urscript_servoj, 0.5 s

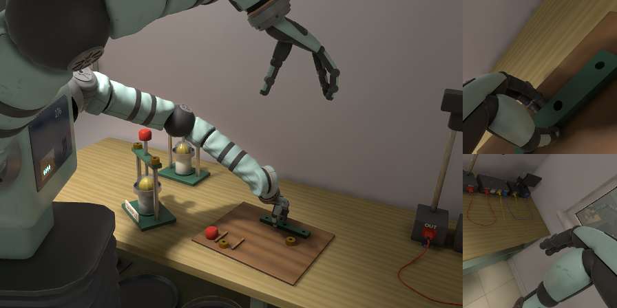R joints 128 56 -92 86 -109 92 -150, 509 -109 558, 0 0 -100, 100 0 0, 81, tips 13 -10 103, 18 89 104, 3 90 105. L joints 57 41 -78 55 61 -73 121, 578 369 21, 0 0 -100, -57 -82 0, 25, tips 13 -22 104, 20 -59 105, 5 -59 105. Torso joints 390. Base. Camera 392 -763 723, 3 92 -39, 100 -1 4
servoj([2.2370, 0.9726, -1.6056, 1.5088, -1.9053, 1.6125, -2.6190]) # right
rq_move(0) # right
set_thumb([0.013, -0.010, 0.103]) # right
set_index([0.018, 0.089, 0.104]) # right
set_middle([0.003, 0.090, 0.105]) # right
servoj([0.9868, 0.7220, -1.3659, 0.9532, 1.0561, -1.2687, 2.1113]) # left
rq_move(177) # left
set_thumb([0.013, -0.022, 0.104]) # left
set_index([0.020, -0.059, 0.105]) # left
set_middle([0.005, -0.059, 0.105]) # left
set_torso([0.390])
set_base([0.000, 0.000, 0.0000])

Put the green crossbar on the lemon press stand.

servoj([2.2384, 0.9748, -1.6052, 1.5130, -1.9057, 1.6133, -2.6170]) # right
servoj([0.9864, 1.0063, -1.3072, 1.3500, 1.1495, -1.4525, 2.2039]) # left
rq_move(224) # left
set_thumb([0.015, -0.038, 0.099]) # left
set_index([0.019, -0.050, 0.103]) # left
set_middle([0.005, -0.052, 0.102]) # left
set_base([0.000, 0.000, -0.0003])
